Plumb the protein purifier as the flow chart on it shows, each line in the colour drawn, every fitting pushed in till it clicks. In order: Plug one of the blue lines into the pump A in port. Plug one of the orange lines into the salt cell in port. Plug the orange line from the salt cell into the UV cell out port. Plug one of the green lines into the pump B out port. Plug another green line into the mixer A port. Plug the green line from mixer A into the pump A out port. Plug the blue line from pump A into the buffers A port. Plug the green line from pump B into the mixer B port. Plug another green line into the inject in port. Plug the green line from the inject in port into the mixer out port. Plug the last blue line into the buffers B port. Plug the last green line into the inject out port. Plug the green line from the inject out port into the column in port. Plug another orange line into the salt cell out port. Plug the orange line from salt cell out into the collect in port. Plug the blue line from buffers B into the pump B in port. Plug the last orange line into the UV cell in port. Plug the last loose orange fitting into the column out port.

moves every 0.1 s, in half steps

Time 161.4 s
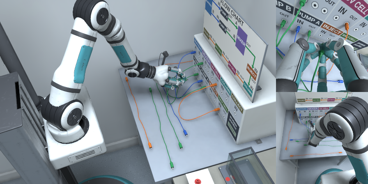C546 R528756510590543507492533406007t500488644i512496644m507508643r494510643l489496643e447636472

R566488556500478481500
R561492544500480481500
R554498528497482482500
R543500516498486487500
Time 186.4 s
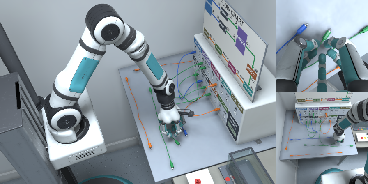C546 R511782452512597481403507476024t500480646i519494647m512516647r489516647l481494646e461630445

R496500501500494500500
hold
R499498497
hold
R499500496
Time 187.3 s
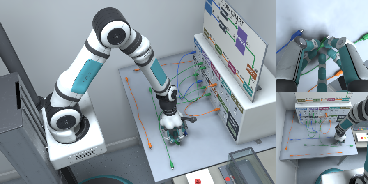C546 R513788448512598482403507475024t500480646i519494647m512516647r489516647l481494646e465633444

R503520491
R499516497
R499512497
R499508497
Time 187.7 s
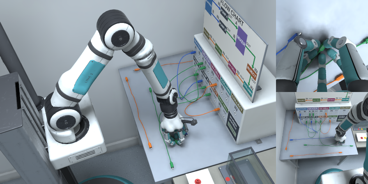C546 R513791447512598482404507475024t500480646i518494646m512516647r489516647l481494646e468636444

R500508494
R503508491
R504508489i502500502
R501506490498500499500t500501500m499498500r501498500l501500500
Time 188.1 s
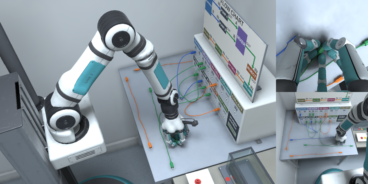C546 R514791446512597481404507475024t500480646i514496643m512516647r489516647l481494646e469636444

R498506493489500494500i504499503m499499500r500499500
R494508498478500489500t500503499i501500501m497495498r503495498l505502498
R495506503473500485500t500505497i496502498m495494496r504494496l507502496
R497500503474500483500t500505498i494502497m495494496r504494497l506502497
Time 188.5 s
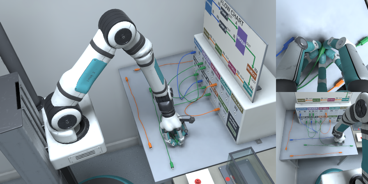C546 R514792446521592466404511473014t500484645i517495645m508511644r492513645l485494645e469639450

R497496501480500485500t500504498i493502497m496495497r503494497l506503497
R497492501485500489500t500502500i494502497m499498499r502496498l504502498
R498490499t500503498i491503495m497496497r504494496l507504496
R498490499
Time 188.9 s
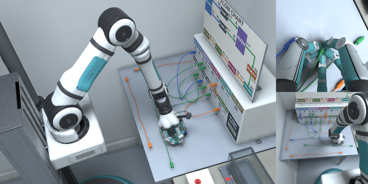C546 R514790446527587458405515472011t500486644i517495646m507510644r492512644l486494644e468640455

R498488499497500497500
R498482499493500496500t500502499m497497498r503494497
R497472501489500494500
R497466501488500492500
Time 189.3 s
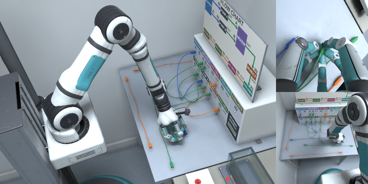C546 R514786446530583453406517471011t500486644i517495645m507510643r492512644l486494644e465639456

R498476499492500493500
Rl506503497
hold
hold
Rl507503497
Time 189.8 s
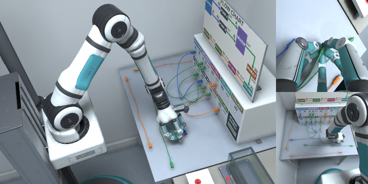C546 R514784446532581451406518470011t500486644i517495645m507510643r492512644l486494644e464638457

R498498499
R497492501500494500500
R497486508500488500500
R500476519502482501500
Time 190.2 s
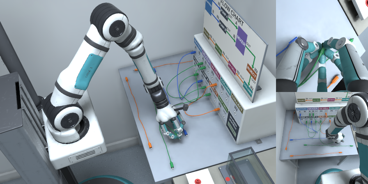C546 R514782448534581453408518465011t500486644i517495645m507510643r492512644l487494645e462636457

R506468534503474499500t500500501i494502497m499499500r501497499l503503498
R513462549503468497500
R522460560504464495500
R529460566504462493500t500501499
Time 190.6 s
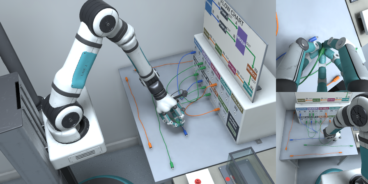C546 R518774460547581465420522443012t500486645i517495646m507510644r492512645l486494645e455631456

R529460571504462493500
R530462573504464493500
R532462574504464493500m499498499r502496498l505502498
R534464577503464492500
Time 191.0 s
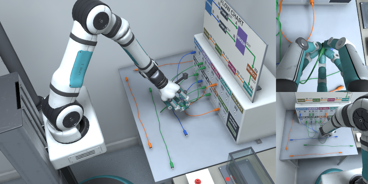C546 R525766477559579481440527424012t500486644i517495646m507510644r492512645l486494645e450628456

R535464579501464492500
R534464581501462492500l504503497
R535466579499462491500
R535470577499464491500t500502499i493503496m498497498r502495497l505503496
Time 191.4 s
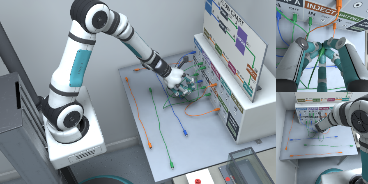C546 R533758496566575498465529411012t500486644i517495646m507510644r492512645l486494645e449628457

R535474577497464491500i492503495m497497497r503495496l506503496
R537476571497464491500t500503498i491503495m497496497r503494496l507503496
R539480561495466490500t500503499r503495497l506503497
R541488543492472491500
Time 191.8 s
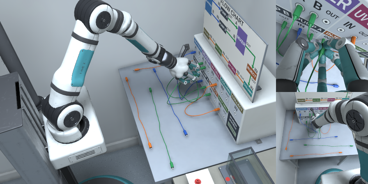C546 R542754512570570513491526404010t500486644i516495645m507510643r493511644l487494644e451630460

R539494528494478494500
R529500514495484496500t501500500i495502497m499499500r501498499l503502498
R517500506497490497500
R508498501499494497500
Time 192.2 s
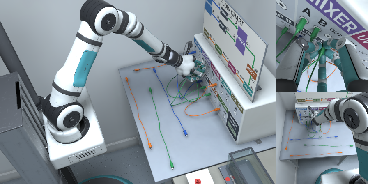C546 R548754515570569517502522403011t500486645i517495645m507510644r492512644l486494644e454633461

hold
hold
Rt500501499i499500500m498498498l503502499
Rr501497499
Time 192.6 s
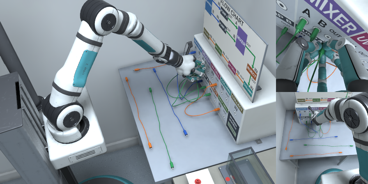C546 R548754515570569518503522403012t500486644i514496644m507510644r492512644l487494644e455633461

Rl503503499
Rt500502499i498500499
Rl504503498
Rt500503498i496501498m496496497r502495497l506503496
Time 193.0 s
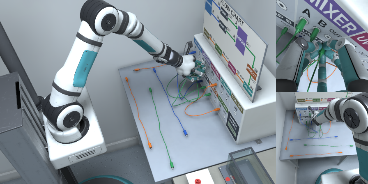C546 R548754515570569518503522403011t500486644i514496644m507510644r492512645l487495645e455633461

R499500497499502496500t500507496i491503495m493491493r506490493l511505493
R499500497499502489500t500509495i488504493m491489491r507488492l513505491
R497500497503502480500
R497500495506502475500r507489493l513505492
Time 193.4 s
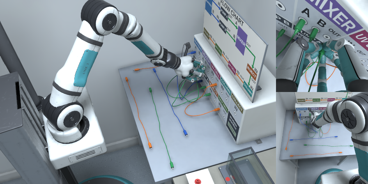C546 R548754515578561517504523403008t500487643i513496644m507509643r493510643l488495643e455634462

R499500497507500479500t500509495i488504493m490488490r508488492l514506491
R500500500507498485500
R504498501i488504492r508488491
R506498500t500510494i484505490m491487490r509486490l516506490
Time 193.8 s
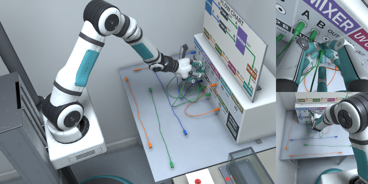C546 R549754516582553520507526404008t500487644i513496644m507509643r494510643l488495643e456636464

R511498499
R511498499
R510498501
R508498501501500496500
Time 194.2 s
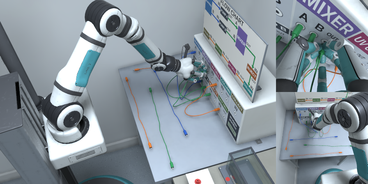C546 R551755516582553520507526404008t500487644i512496644m507509643r494510643l489495644e457637465

R505498497504500487500
R504500499506500477500
R503502499508500471500
R503504499508498469500
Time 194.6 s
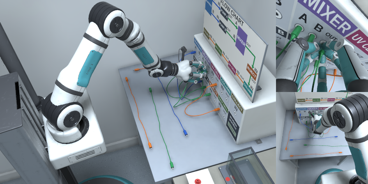C546 R551755516590537522512528405008t500487644i512496644m507509643r494510643l489495644e459641468

R503502499508498469500
R503500499508498471500
R504498499506500481500
R508496501
